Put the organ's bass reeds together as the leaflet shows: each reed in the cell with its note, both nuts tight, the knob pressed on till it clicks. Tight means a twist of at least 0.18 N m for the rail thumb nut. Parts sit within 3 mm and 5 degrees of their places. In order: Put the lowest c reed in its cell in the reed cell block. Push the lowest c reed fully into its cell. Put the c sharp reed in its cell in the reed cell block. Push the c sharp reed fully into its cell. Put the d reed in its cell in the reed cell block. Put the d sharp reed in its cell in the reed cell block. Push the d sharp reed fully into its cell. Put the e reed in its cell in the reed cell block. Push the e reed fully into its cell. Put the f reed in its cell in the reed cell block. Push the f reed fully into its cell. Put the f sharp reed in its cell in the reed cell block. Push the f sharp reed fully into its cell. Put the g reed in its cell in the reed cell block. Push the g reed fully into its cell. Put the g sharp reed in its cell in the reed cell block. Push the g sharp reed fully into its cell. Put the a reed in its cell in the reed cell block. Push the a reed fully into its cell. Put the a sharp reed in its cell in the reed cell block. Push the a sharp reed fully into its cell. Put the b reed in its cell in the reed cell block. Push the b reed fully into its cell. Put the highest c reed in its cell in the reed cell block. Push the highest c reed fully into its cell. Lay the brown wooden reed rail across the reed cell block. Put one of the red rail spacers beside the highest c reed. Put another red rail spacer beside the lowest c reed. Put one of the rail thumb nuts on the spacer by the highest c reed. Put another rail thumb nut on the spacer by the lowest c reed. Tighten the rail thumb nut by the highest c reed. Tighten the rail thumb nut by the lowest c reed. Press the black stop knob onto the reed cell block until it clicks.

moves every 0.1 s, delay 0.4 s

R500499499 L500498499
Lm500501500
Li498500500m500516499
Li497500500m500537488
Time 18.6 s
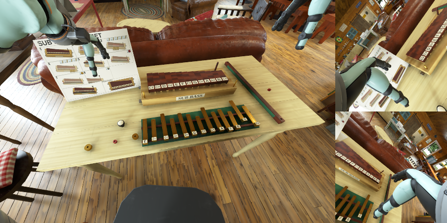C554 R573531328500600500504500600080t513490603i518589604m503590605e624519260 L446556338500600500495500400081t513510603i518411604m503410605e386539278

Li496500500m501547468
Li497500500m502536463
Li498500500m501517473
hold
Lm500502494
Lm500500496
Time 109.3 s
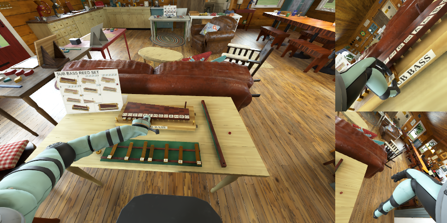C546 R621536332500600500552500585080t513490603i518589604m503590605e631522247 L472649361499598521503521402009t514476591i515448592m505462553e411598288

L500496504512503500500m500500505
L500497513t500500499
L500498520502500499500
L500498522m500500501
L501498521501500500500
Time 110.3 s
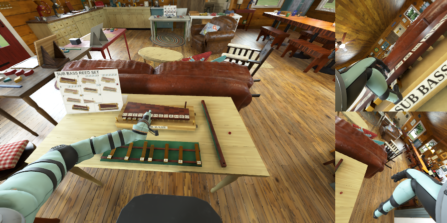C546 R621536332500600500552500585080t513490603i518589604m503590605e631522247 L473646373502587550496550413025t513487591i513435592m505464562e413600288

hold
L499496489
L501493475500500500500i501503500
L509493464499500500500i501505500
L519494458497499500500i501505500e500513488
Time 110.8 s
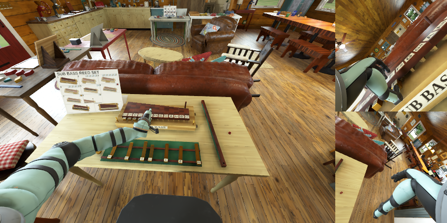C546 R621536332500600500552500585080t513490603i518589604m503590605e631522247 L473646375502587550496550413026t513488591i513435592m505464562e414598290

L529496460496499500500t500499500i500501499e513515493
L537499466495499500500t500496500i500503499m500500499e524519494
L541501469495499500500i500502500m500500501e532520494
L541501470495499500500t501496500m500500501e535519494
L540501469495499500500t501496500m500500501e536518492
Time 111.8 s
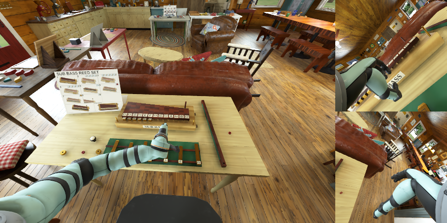C546 R621536332500600500552500585080t513490603i518589604m503590605e631522247 L500645343501592540499540408017t514482590i514441592m505464563e428613280

L540500469495499500500e541503487
L539501469495499500500i500499500e539496494
L537502469495499500500e536490501
L533504469495499500500e531489503
L519507474e519493502
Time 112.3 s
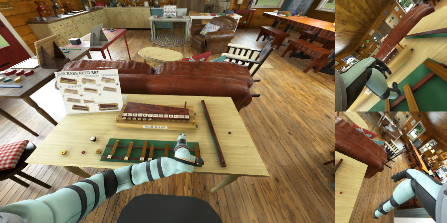C546 R621536332500600500552500585080t513490603i518589604m503590605e631522247 L523646327500595530501530405015t514481590i514442591m505464562e450619273

L505508481e506497502
L499506488499500499500e501497503
L498503494e500498504
Le501498503
L499499499
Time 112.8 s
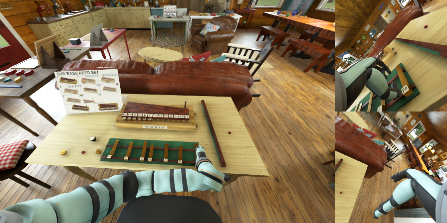C546 R621536332500600500552500585080t513490603i518589604m503590605e630522247 L541649311499597523502523403015t514480590i514441591m505464563e467616272

hold
L499499499
hold
hold
hold
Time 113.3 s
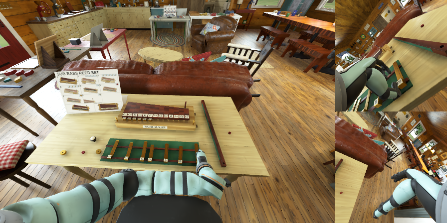C546 R621536332500600500552500585080t513490603i518589604m503590605e631522247 L542652308500598522503522403015t514480590i514441591m505464563e467615273

L498498500
hold
hold
L499499499
hold
L499503498
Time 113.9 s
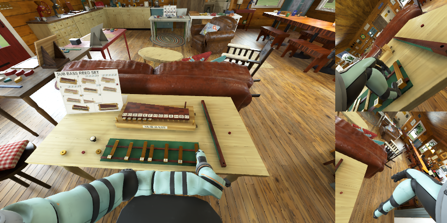C546 R621536332500600500552500585080t513490603i518589604m503590605e631522247 L541652308500598522503522402015t514480590i514441591m505464563e467615273

L500510497e503495506
L500515497e504492511
L500517499e505492511
L499513499e505494508
L499504499
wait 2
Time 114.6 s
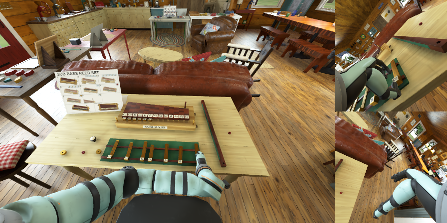C546 R621536332500600500552500585080t513490603i518589604m503590605e631522247 L542656307500597522503522403015t514480590i514441591m505464563e467614276

L499499499t501495500i501505500
hold
Li500505500
Li500505500
Lt500499500i499500500
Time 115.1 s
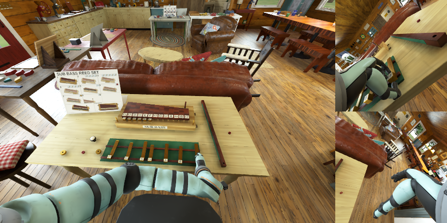C546 R621536332500600500552500585080t513490603i518589604m503590605e631522247 L542660307500598522503522403015t514480590i514441591m505464563e468612277

Lt500498500i500499500
Lt500497500
Lt500497500
Lt500500499i500502499
Lt500498498i501505498m500500498
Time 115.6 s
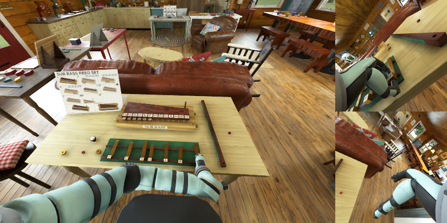C546 R621536332500600500552500585080t513490603i518589604m503590605e631522247 L542660307500598522503522402007t515475590i515447592m505464563e468612277

Lt500496497i501507497m500500497
hold
Lt501495498i501505498m500500497
Lm500500497
Lt501494498
Li501505498m500500497
hold
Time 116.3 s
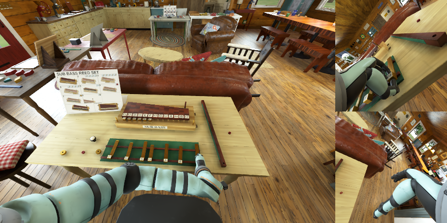C546 R621536332500600500552500585080t513490603i518589604m503590605e631522247 L542660307500598522503522402005t514474590i515448591m505464560e468612277

L499492499e502498503
L499482499m500500498e501495507
L494472502e497492513
L487464505e489495513
L476467510m500499499e479500511
L463481516500499501500e467501512
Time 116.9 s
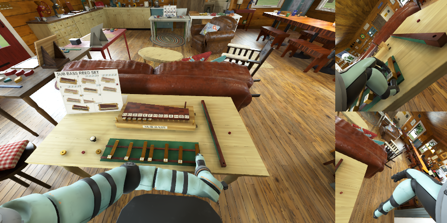C546 R621536332500600500552500585080t513490603i518589604m503590605e631522247 L542659307500598522503522402005t515473590i515448591m505463555e468612278

L455492520e459499513
L453496521e456495513
L453498521e455491513
L453499521e455487512
L453499520e455485510
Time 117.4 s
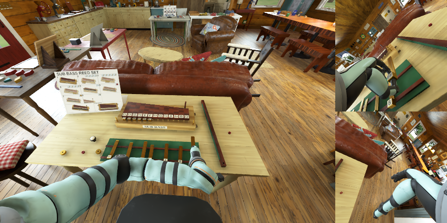C546 R621536332500600500552500585080t513490603i518589604m503590605e631522247 L531645311500598521503521402005t515473590i515448591m505463553e457610285

L453498520e456481509
L453498520e457478507
L454499520e459476504
L458500520e464477502
L465501521e472480501
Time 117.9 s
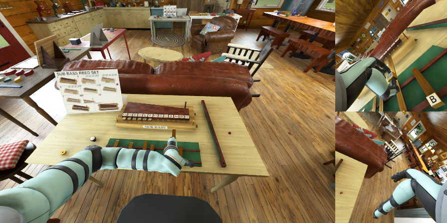C546 R621536332500600500552500585080t513490603i518589604m503590605e631522247 L506644323499598522503522402006t515473590i515448591m505463553e432605291

L475504518e483485501
L487507515e494492502
L495506511e501497502
L499503506e502499502
L500500502
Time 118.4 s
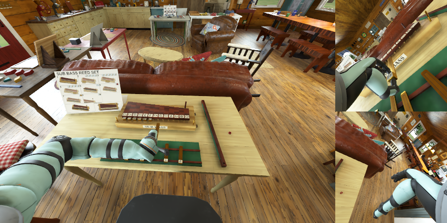C546 R621536332500600500552500585080t513490603i518589604m503590605e631522247 L483645334499598522503522402006t515473590i515448591m505462553e411592293

hold
hold
hold
hold
hold
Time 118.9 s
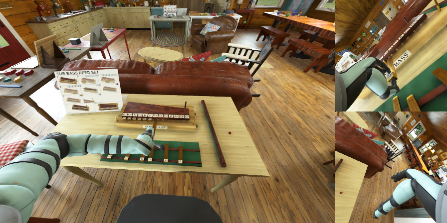C546 R621536332500600500552500585080t513490603i518589604m503590605e631522247 L479648340499598521503521402006t515473590i515448591m505462553e409590293

hold
L500498499
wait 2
L499501505500498500500
L500504512499497500500
L500503514
L500500514
L500498520
L500498526t502494498i500506498m500500499e510491510
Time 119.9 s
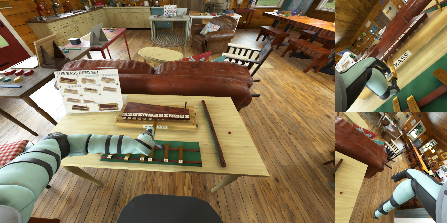C546 R621536332500600500552500585080t513490603i518589604m503590605e631522247 L480649341499598521504521402006t515473590i515448591m505462553e410591294

L500499529501500500500e512491511
L501498528t501495498i500504498e512493509
L500498517501500499500t500498499i501501499m500500501e508497506
L499498506t499500500i500499500m500500501
Lt499501500i500498500
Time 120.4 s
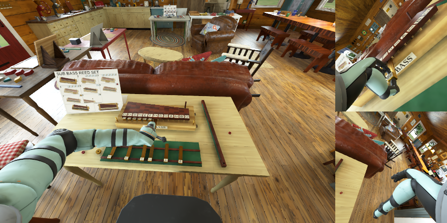C546 R621536332500600500552500585080t513490603i518589604m503590605e631522247 L480650352498598520506520402006t515473590i515448591m505462553e414588297

L499497499501500500500t500502500i500498500
L499498498t500503500i500497500
Lt500506500i500495500m500500501
Lt499511501i499490500m500501505
Lm500501506
